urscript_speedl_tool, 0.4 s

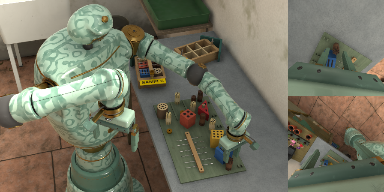R -96 806 711, 0 100 1, -91 -1 41, 110. L 321 1176 945, 1 100 0, -86 1 -52, 41. Base. Camera 1262, -1 67 74, 100 2 0

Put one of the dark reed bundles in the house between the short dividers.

speedl(in_tool([0.000, 0.000, 0.000, 0.00, 0.00, 0.00]), a=5) # right
rq_move(0) # right
speedl(in_tool([0.000, -0.002, 0.040, 0.00, 0.00, -0.01]), a=5) # left
rq_move(159) # left
set_base([0.000, 0.000, 0.000])
